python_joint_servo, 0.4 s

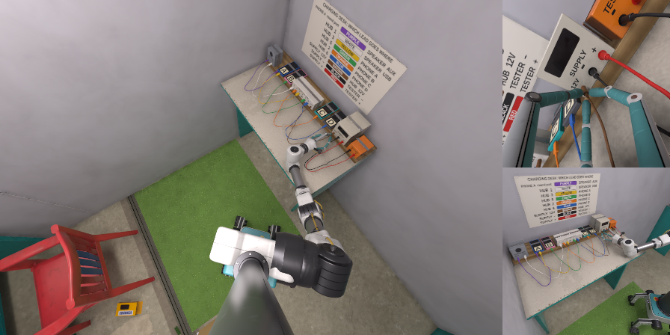R joints 28 5 -33 48 -67 -64 -74, 754 -302 58, 70 -68 -20, -14 14 -98, 12, tips 0 -13 200, 11 6 200, -11 7 199. Torso joints 488. Base. Camera 30 1 1142, 35 9 -93, 24 -97 -1
arm.servo_j([0.480, 0.083, -0.583, 0.843, -1.171, -1.118, -1.290])
arm.gripper.move(0.012)
arm.move_thumb(0.000, -0.013, 0.200)
arm.move_index(0.011, 0.006, 0.200)
arm.move_middle(-0.011, 0.007, 0.199)
torso.move(0.488)
base.move(0.000, 0.000, 0.000)

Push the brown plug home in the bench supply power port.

arm.servo_j([0.482, 0.087, -0.584, 0.836, -1.172, -1.112, -1.282])
arm.gripper.move(0.000)
arm.move_thumb(0.000, -0.003, 0.200)
arm.move_index(0.002, 0.001, 0.200)
arm.move_middle(-0.003, 0.002, 0.200)
